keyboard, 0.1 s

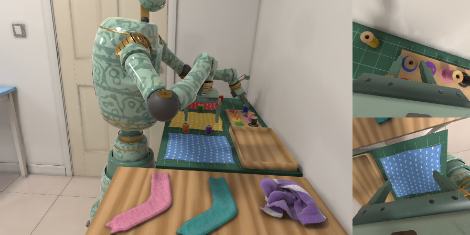R 114 358 932, 1 100 0, -100 1 4, 110. L 437 452 1450, 58 82 3, 5 0 -100, 45. Base. Camera 521, 1 36 93, 100 -4 0

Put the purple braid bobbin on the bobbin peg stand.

L> a8 r10 s6 e1
